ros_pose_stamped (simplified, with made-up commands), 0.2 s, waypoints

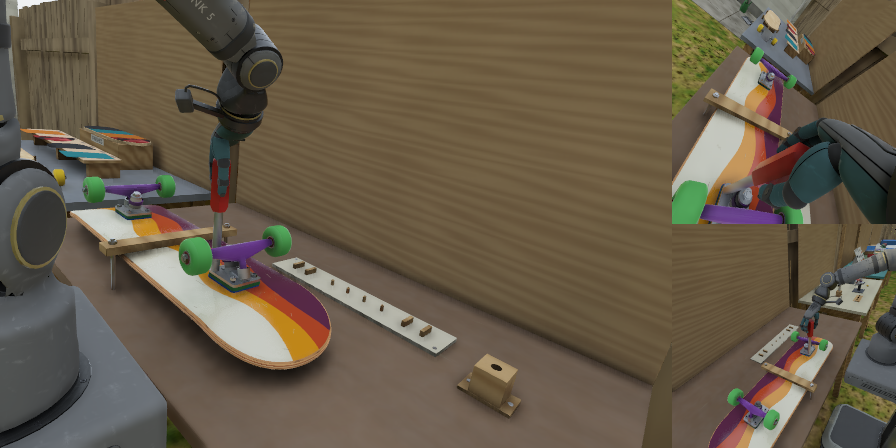R 367 154 236, -1 -1 -100, 39 92 -1, 38, tips 13 14 105, 18 65 105, 3 65 105. Base. Camera 33 -398 377, 72 64 -28, 68 -72 14
pose: {position: {x: 0.3669, y: 0.1542, z: 0.2362}, orientation: {x: -0.201, y: -0.980, z: 0.005, w: 0.006}}
gripper: {position: 0.0384}
thumb: {thumb_x: 0.0127, thumb_y: 0.0139, thumb_z: 0.1046}
index: {index_x: 0.0180, index_y: 0.0649, index_z: 0.1049}
middle: {middle_x: 0.0029, middle_y: 0.0648, middle_z: 0.1050}
base: {forward: 0.0000, left: 0.0000, turn_left: 0.000}

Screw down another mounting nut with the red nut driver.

pose: {position: {x: 0.3672, y: 0.1529, z: 0.2350}, orientation: {x: 0.125, y: -0.992, z: 0.001, w: 0.003}}
gripper: {position: 0.0392}
thumb: {thumb_x: 0.0128, thumb_y: 0.0137, thumb_z: 0.1046}
index: {index_x: 0.0180, index_y: 0.0650, index_z: 0.1049}
middle: {middle_x: 0.0029, middle_y: 0.0649, middle_z: 0.1050}
base: {forward: 0.0000, left: 0.0002, turn_left: 0.000}
